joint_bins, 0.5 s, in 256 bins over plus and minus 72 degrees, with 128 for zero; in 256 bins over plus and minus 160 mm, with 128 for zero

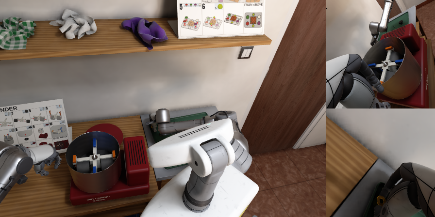R joints 31 60 -57 94 23 -58 84, 654 -436 829, 0 0 -100, 89 -45 -1, 5, tips 17 37 122, 18 68 123, 7 47 70, -11 44 62. L joints 51 67 -35 125 97 -70 -20, 552 194 1128, 9 1 -100, -13 99 0, 10, tips 15 -32 134, 16 -70 136, 7 -46 80, -11 -43 71. Torso joints 806. Base. Camera -50 270 1915, 49 -55 -67, -69 -72 7

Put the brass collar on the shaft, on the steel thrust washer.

134 139 130 147 139 122 120 0 128 128 128 128 128 128 128 129 127 128 129 127 128 128 128 128 128 128 128 26 128 128 128 128 128 128 128 128 128 128 128 128 129 128 128 128
